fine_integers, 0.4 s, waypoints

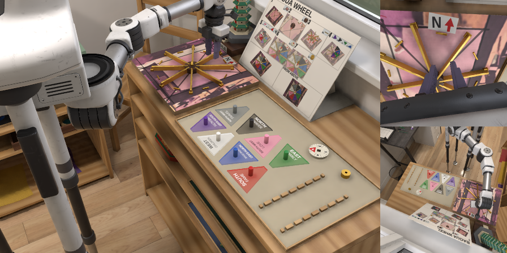R 698 470 80, -7 -3 -100, 45 -89 -1, 28. Base. Camera 243 -871 939, 19 74 -65, 96 -29 -4
69830,47018,8004,30449,7184,-1157,2799,0,0,0

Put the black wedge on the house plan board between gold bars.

70255,30306,8287,30495,7311,-688,2799,-13,1,-1
